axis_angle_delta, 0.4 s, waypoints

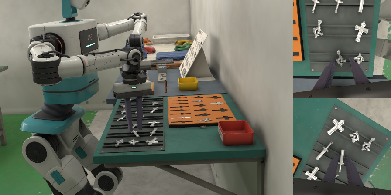R 401 -283 840, 0 0 -100, -86 -51 0, 24. L 301 187 840, 0 0 -100, -94 -33 0, 46. Base. Camera 751 -1515 1291, -23 94 -26, 97 22 -6

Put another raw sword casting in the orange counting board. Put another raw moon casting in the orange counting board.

right position: 0.1 0.1 -1.6; rotation: 0.03 -0.56 0.83 0.7
left position: 0.1 0.2 -1.6; rotation: 0.02 0.49 0.87 0.1
base: 0.0 0.0 0.0
